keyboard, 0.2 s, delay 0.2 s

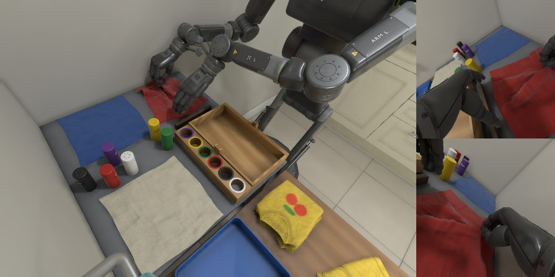R -152 569 738, -21 96 -17, -73 -27 -62, 0, tips 18 53 119, 22 60 126, 4 54 124, -13 53 122, -28 54 109. L -28 533 596, -9 99 11, 76 0 65, 96, tips 15 13 123, 21 -106 124, 4 -106 125, -12 -107 122, -28 -104 102. Base. Camera 608, 6 78 62, 100 -8 0

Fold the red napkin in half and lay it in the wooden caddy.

-
